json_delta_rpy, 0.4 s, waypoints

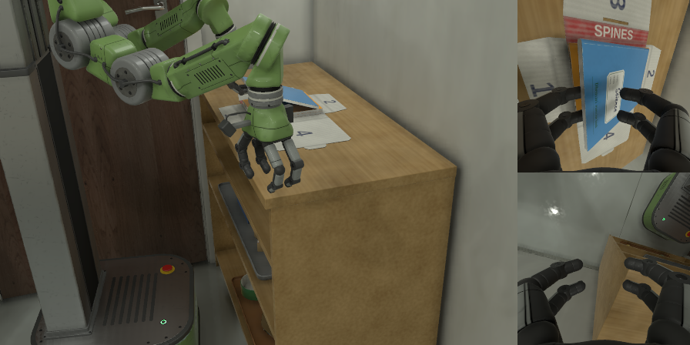R 428 -493 76, 0 0 -100, -45 89 0, 55, tips 18 -35 135, 18 35 135, -18 36 136, -18 -36 136. L 465 80 77, 45 7 -89, 88 13 46, 43, tips 18 28 130, 18 -31 131, -18 -30 131, -18 27 131. Base. Camera 340 -1414 545, 7 90 -44, 99 -10 -5

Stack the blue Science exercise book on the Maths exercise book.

{"right": {"position": {"x": 0.4, "y": -0.4, "z": -0.5}, "rotation": {"roll": -0.1, "pitch": 0.0, "yaw": 0.1}, "thumb": {"thumb_x": 0.0, "thumb_y": -0.6, "thumb_z": 0.7}, "index": {"index_x": 0.0, "index_y": 0.6, "index_z": 0.2}, "middle": {"middle_x": 0.0, "middle_y": -0.2, "middle_z": 0.1}, "ring": {"ring_x": 0.0, "ring_y": 0.0, "ring_z": 0.1}}, "left": {"position": {"x": -8.1, "y": -1.8, "z": -37.1}, "rotation": {"roll": -0.4, "pitch": 2.0, "yaw": -0.1}, "grip": 0.44, "thumb": {"thumb_x": 0.0, "thumb_y": 7.6, "thumb_z": 5.0}, "index": {"index_x": 0.0, "index_y": -5.2, "index_z": 4.5}, "middle": {"middle_x": 0.0, "middle_y": -11.5, "middle_z": 8.9}, "ring": {"ring_x": 0.0, "ring_y": 8.6, "ring_z": 5.0}}, "base": {"forward": 0.4, "left": -0.8, "turn_left": 0.0}}
